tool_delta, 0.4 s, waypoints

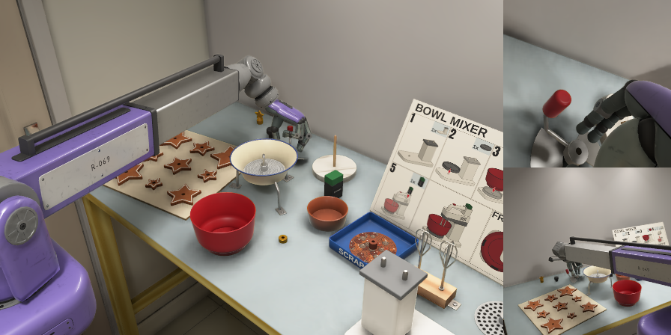R 62 792 1277, -3 96 -28, 100 3 0, 33, tips 15 23 122, 24 71 123, 6 71 123, -9 31 78, -18 32 70. Base. Camera 1683, -3 56 83, 100 5 0

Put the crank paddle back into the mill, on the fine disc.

R500500510500500500501t500499500i500499500m500500500r500499499l500500500 B500500500
